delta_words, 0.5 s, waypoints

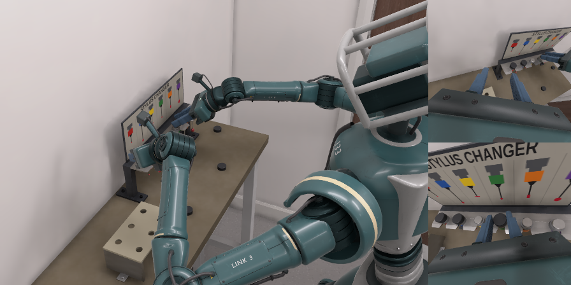R -109 818 1252, -80 58 13, 16 0 99, 29. L -172 721 954, -47 57 67, 82 0 58, 48. Base. Camera 982, 0 59 81, 100 -1 0

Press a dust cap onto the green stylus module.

R left 3 down 21 tipaway 0 close 29 L right 0 B500500500
